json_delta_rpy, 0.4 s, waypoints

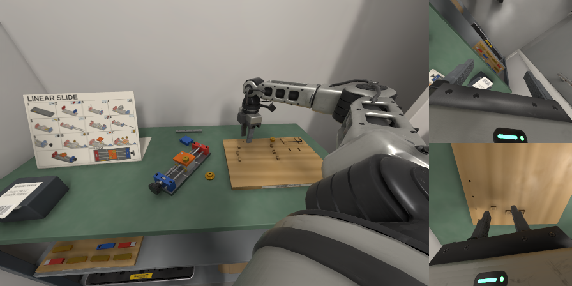R 394 -520 97, 0 0 -100, -89 46 1, 45. L 420 262 301, 0 0 -100, 0 100 0, 110. Base. Head -43 36. Camera 104 -60 445, 59 -55 -59, -68 -73 0

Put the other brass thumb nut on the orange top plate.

{"right": {"position": {"x": -48.4, "y": -155.0, "z": -22.9}, "rotation": {"roll": -0.3, "pitch": -0.1, "yaw": -1.8}}, "left": {"position": {"x": -0.1, "y": -0.1, "z": 0.1}}, "base": {"forward": -0.1, "left": 0.0, "turn_left": 0.0}}
